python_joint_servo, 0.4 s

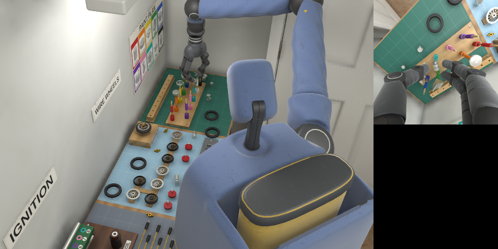R joints 124 34 -126 94 -73 26 50, 827 -270 151, 0 0 -100, -9 100 0, 27, tips 0 -26 177, 15 24 178, -15 24 178. Torso joints 560. Base. Camera -551 519 1249, 66 -36 -66, -47 -88 1
arm.servo_j([2.156, 0.598, -2.192, 1.645, -1.274, 0.446, 0.872])
arm.gripper.move(0.027)
arm.move_thumb(0.000, -0.026, 0.177)
arm.move_index(0.015, 0.024, 0.178)
arm.move_middle(-0.015, 0.024, 0.178)
torso.move(0.560)
base.move(0.000, 0.000, 0.000)

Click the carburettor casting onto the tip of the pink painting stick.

arm.servo_j([2.165, 0.594, -2.187, 1.637, -1.287, 0.457, 0.865])
arm.gripper.move(0.028)
